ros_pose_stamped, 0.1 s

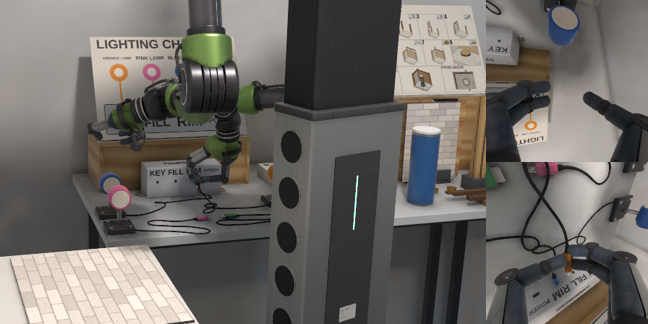R 385 4 72, 40 39 -83, 22 84 50, 2, tips 0 -9 125, 12 10 130, -12 12 131. L 445 223 197, 81 1 -59, 7 99 12, 43, tips 0 31 129, 12 -30 131, -12 -30 130. Base. Camera -1281 1109 644, 78 -58 -25, -59 -81 4
right_pose: {position: {x: 0.3851, y: 0.0038, z: 0.0717}, orientation: {x: 0.162, y: 0.943, z: 0.235, w: 0.173}}
right_gripper: {position: 0.0023}
right_thumb: {thumb_x: 0.0000, thumb_y: -0.0085, thumb_z: 0.1252}
right_index: {index_x: 0.0115, index_y: 0.0100, index_z: 0.1297}
right_middle: {middle_x: -0.0115, middle_y: 0.0117, middle_z: 0.1306}
left_pose: {position: {x: 0.4452, y: 0.2232, z: 0.1970}, orientation: {x: 0.058, y: 0.890, z: 0.038, w: 0.450}}
left_gripper: {position: 0.0434}
left_thumb: {thumb_x: 0.0000, thumb_y: 0.0306, thumb_z: 0.1292}
left_index: {index_x: 0.0115, index_y: -0.0299, index_z: 0.1308}
left_middle: {middle_x: -0.0115, middle_y: -0.0299, middle_z: 0.1304}
base: {forward: 0.0000, left: 0.0000, turn_left: 0.000}

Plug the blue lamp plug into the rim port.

right_pose: {position: {x: 0.4305, y: 0.0419, z: 0.0601}, orientation: {x: 0.125, y: 0.974, z: 0.174, w: 0.074}}
right_gripper: {position: 0.0000}
right_thumb: {thumb_x: 0.0000, thumb_y: 0.0050, thumb_z: 0.1157}
right_index: {index_x: 0.0115, index_y: -0.0028, index_z: 0.1218}
right_middle: {middle_x: -0.0115, middle_y: -0.0025, middle_z: 0.1219}
left_pose: {position: {x: 0.4455, y: 0.2304, z: 0.1990}, orientation: {x: 0.058, y: 0.885, z: 0.041, w: 0.460}}
left_thumb: {thumb_x: 0.0000, thumb_y: 0.0303, thumb_z: 0.1295}
left_index: {index_x: 0.0115, index_y: -0.0300, index_z: 0.1307}
left_middle: {middle_x: -0.0115, middle_y: -0.0300, middle_z: 0.1303}
base: {forward: 0.0002, left: -0.0001, turn_left: 0.000}
